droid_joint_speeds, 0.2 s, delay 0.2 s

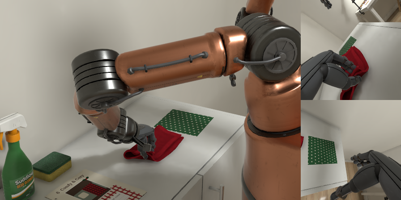R joints -59 60 -32 115 61 -13 -24, 455 67 199, 0 0 -100, 100 0 0, 81, tips 13 -10 103, 18 89 104, 3 90 105, -11 90 102. L joints 89 74 47 104 -16 17 -106, 376 324 30, 19 -18 -96, -69 67 -27, 17, tips 13 -25 104, 17 -54 106, 3 -55 106, -11 -54 103. Torso joints 243. Camera -807 615 726, 89 -22 -40, -25 -97 0

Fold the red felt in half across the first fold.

[-0.01, -0.01, -0.02, 0.00, 0.01, 0.02, -0.01, 0.00, 0.000, 0.000, 0.000, 0.000, 0.000, 0.000, 0.000, 0.000, 0.000, 0.000, 0.000, 0.000, 0.08, -0.16, -0.02, 0.07, 0.31, 0.07, -0.27, 0.57, 0.001, -0.007, 0.000, 0.000, 0.000, 0.000, 0.000, 0.000, 0.000, 0.000, 0.000, 0.000, -0.005]
